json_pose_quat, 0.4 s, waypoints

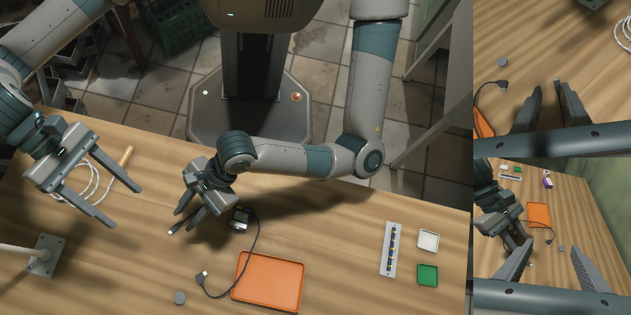R 585 -251 278, 44 63 -65, 89 -42 19, 71. L 572 -155 78, 40 -45 -80, -74 -67 1, 38. Camera 724 -26 1000, -32 -1 -95, -5 100 0
{"right": {"position": [0.585, -0.251, 0.278], "rotation": [0.147, -0.746, -0.516, -0.395], "gripper": 0.071}, "left": {"position": [0.572, -0.155, 0.078], "rotation": [0.134, 0.866, -0.384, 0.290], "gripper": 0.038}}

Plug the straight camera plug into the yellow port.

{"right": {"position": [0.585, -0.252, 0.278], "rotation": [0.145, -0.746, -0.517, -0.394]}, "left": {"position": [0.568, -0.177, 0.065], "rotation": [0.121, 0.872, -0.385, 0.277]}}
